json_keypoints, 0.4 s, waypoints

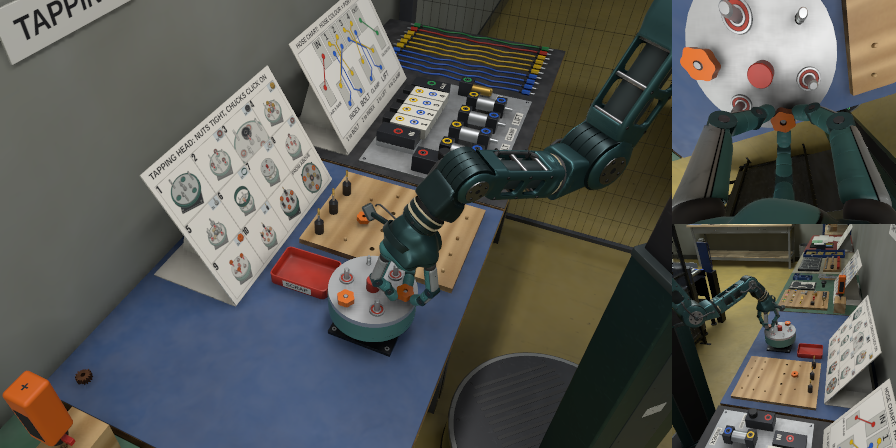R 39 455 98, 0 0 -100, -9 -100 0, 24, tips 0 -21 152, 17 10 153, -17 10 152. Base. Camera -535 771 846, 70 -23 -68, -32 -95 -1
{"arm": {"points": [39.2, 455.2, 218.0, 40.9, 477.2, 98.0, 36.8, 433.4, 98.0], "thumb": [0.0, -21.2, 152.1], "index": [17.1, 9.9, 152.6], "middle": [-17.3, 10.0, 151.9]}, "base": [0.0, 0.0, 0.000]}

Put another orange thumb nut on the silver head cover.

{"arm": {"points": [38.4, 456.0, 217.8, 45.2, 467.5, 97.7, 30.4, 443.1, 97.9], "thumb": [0.0, -11.9, 148.1], "index": [6.1, 0.9, 146.6], "middle": [-7.2, 3.9, 146.9]}}
